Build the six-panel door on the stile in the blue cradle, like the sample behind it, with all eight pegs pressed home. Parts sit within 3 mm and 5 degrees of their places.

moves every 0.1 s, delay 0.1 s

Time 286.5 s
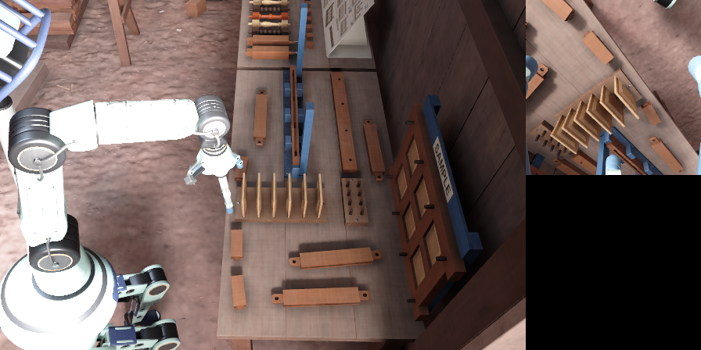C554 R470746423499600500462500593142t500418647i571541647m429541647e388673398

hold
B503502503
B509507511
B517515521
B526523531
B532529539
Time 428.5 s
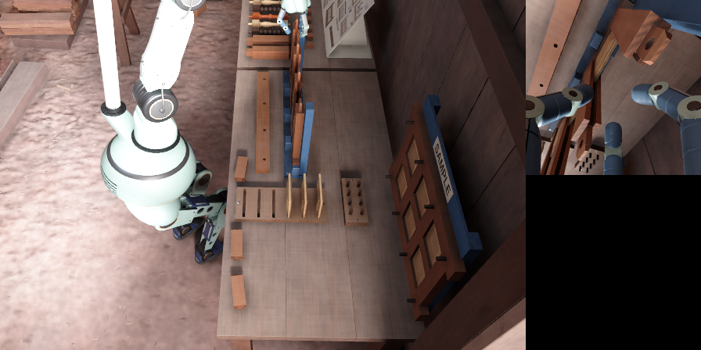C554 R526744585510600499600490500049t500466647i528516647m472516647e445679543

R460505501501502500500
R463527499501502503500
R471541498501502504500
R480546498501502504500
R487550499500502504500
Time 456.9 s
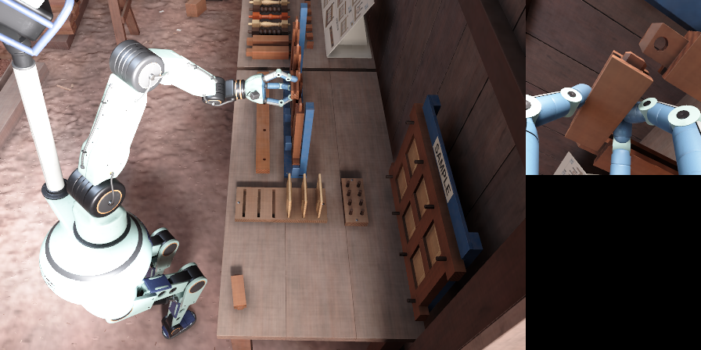C554 R522748516600492499508600499024t500470645i505514640m494514640e422688471

hold
R501501500500500501500t500531486i484479483m518480483
R503502500500500502500
R504502499500500503500
R505502499500500503500
R505502499
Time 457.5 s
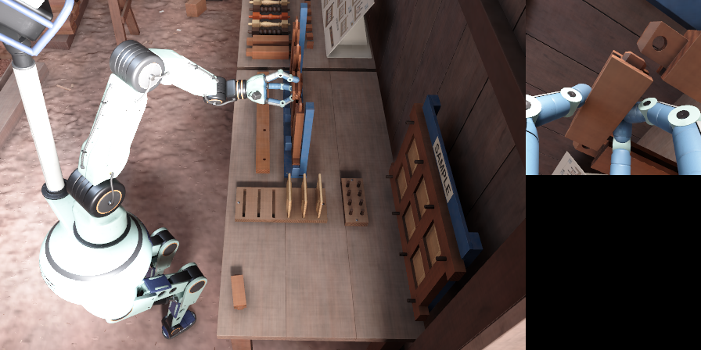C554 R523749516600495500505600499024t500470645i506514640m494514640e422688470

R505502500
R505502500
R504503500503500500500
R502504500506500500500
R500504500507500500500
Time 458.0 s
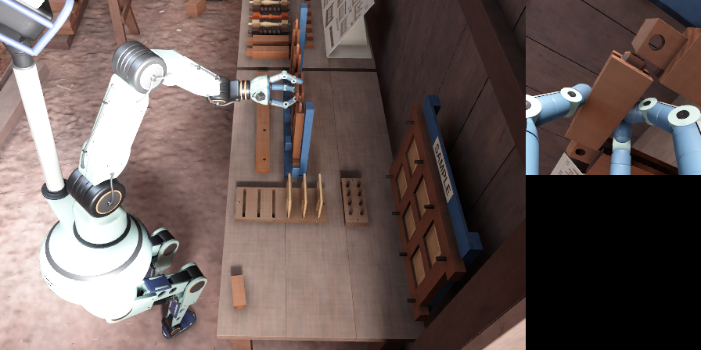C554 R526750516600496499504600500024t500470645i506514640m494514640e423689471

R499503499505500500500
R500502499501500500500
R500503499496500500500
R500505500492500500500
R500506500493500500500
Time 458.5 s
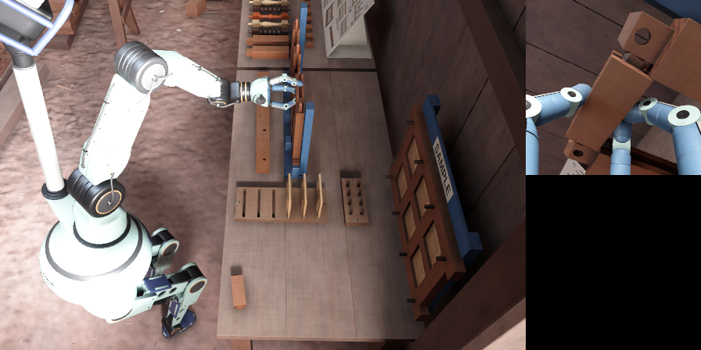C554 R526752516600496499504600505024t500470645i506514640m494514640e424690471

R500506500
R500506500
R500505501
R500505501
R500505501
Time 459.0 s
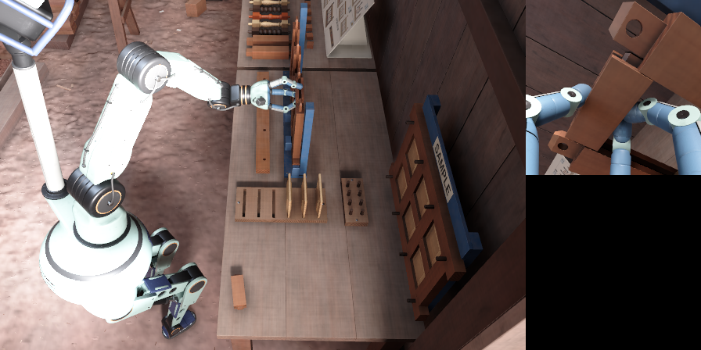C554 R526755516600496500504600499024t500470645i506514640m494514640e425691473

R500503500
hold
hold
R500506500
R500512500
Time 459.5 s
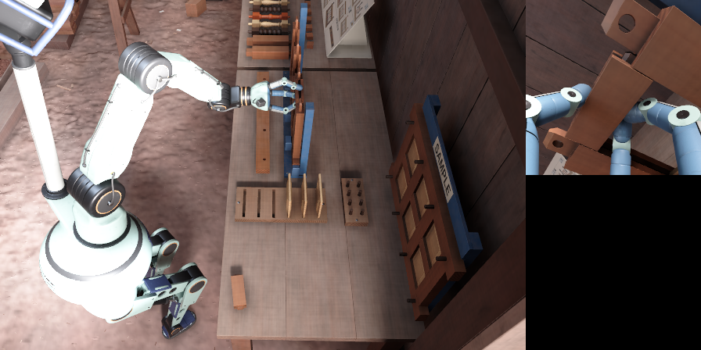C554 R526756516600496500504600499024t500470645i506514640m494514640e426692473

R500516500
R500519500t500524491i485487487m515484487
R500519500t500508498i495494497m505494497
R500518500t500499500i501500500m499500500
R498515500500500503500t500497500i503501501m497501501
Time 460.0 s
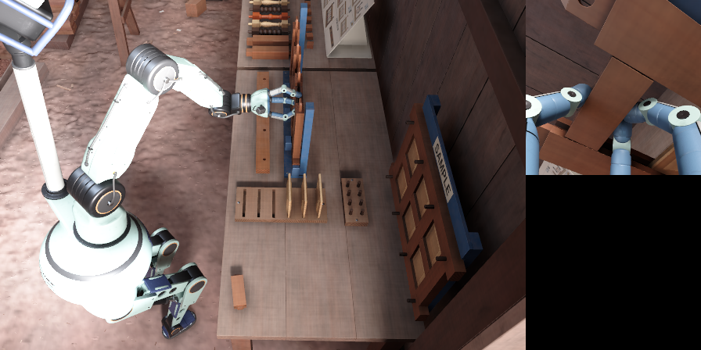C554 R526765516600496500504600499025t500469646i505514640m494514640e429697477

R496513500500500506500t500495499i504502500m496502500
R493511500500500508500t500492500i517506504m485506503
R493510500501500510500t500491501i521504505m480507505
R493509500501500511500t500497501i519502505m481502505
R494509501500500510500t500503501
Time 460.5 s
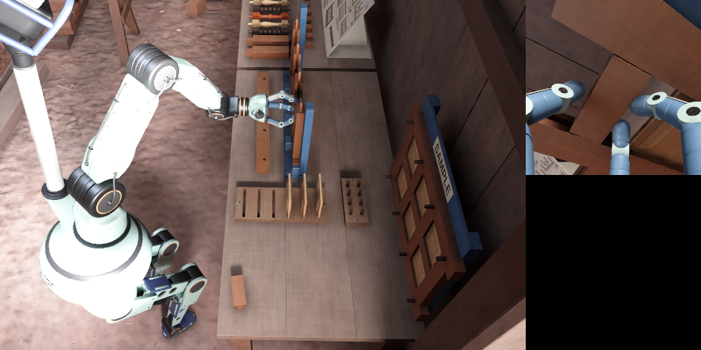C554 R523772516600508500492600499046t500460646i519519644m482519643e428696477

R496510500500500506500t500505500i506499501m494498501
R499510500
R500510500
R500510500
R500511500
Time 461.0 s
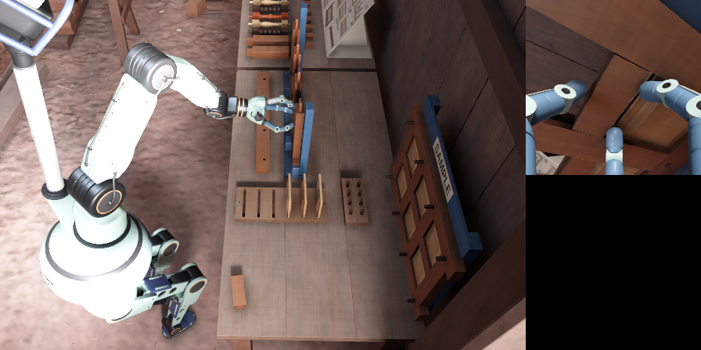C554 R522778516599517500483599499056t500463646i531518646m470519646e428696477

R500511500m499499500
R500510500
R500509500
R500506500
hold
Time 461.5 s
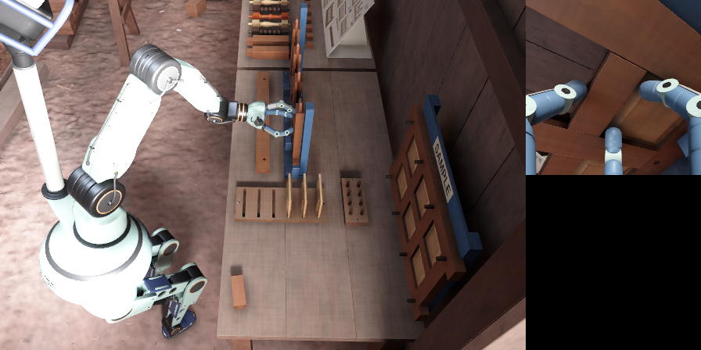C554 R521783516599517500483599499056t500463647i531518646m469518646e430699480

hold
Rt500502500
Rt500503500
Rt500501500i502501501m498501501
Rm498501500
R498500500i502501500
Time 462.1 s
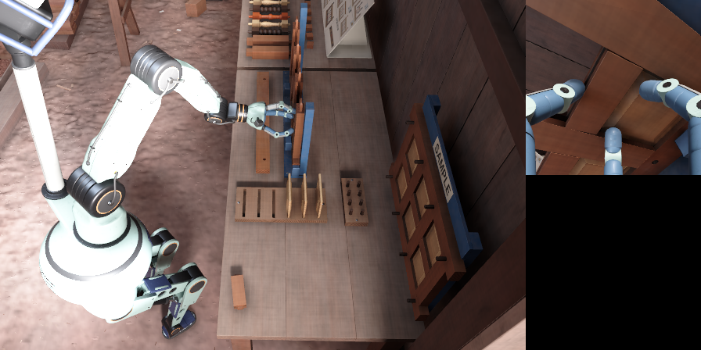C554 R521784516599517500483599499058t500462647i532518647m468518647e430699480

R492499500m499501500
R486498500
R481497500
R482497500
R486498501t500499500
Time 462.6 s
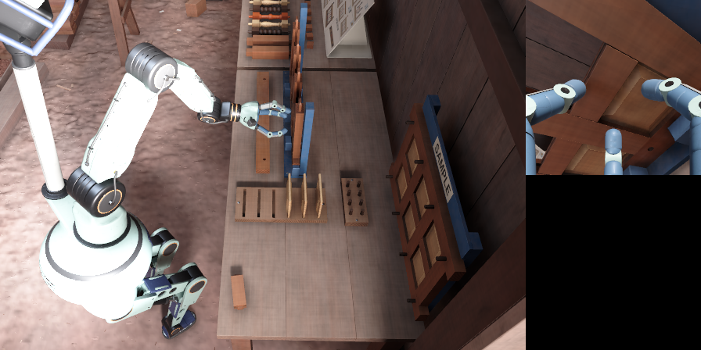C554 R515783516599517500483599499060t500462647i533519646m467519647e428698480

R491498500
R496499500
hold
hold
R499501488499500504500t500499500i501501500m499501500
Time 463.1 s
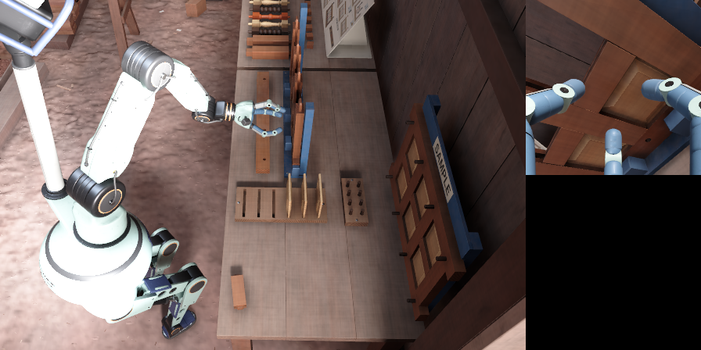C554 R511782516599517500483599499061t500462647i533519646m467519647e425696480

R496503474499500509500
R494504459499500513500
R493504450499499516500
R492504447498499517500
R492505447498499517500
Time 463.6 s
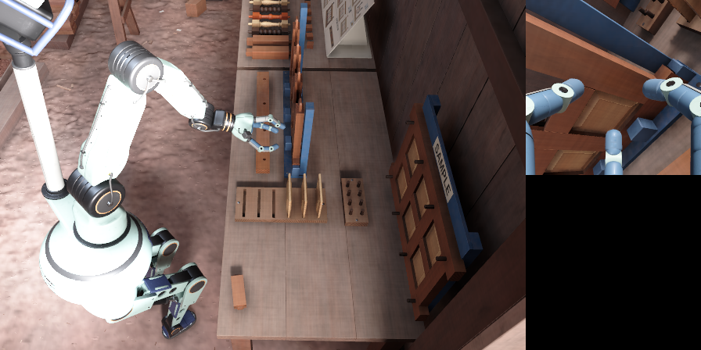C554 R509785497593537500463593497063t500461647i534520646m466520647e422687468

R491506448498500517500
R490506447498500517500
R489505448498500516500
R488506448498500515500
R487507448498501515500
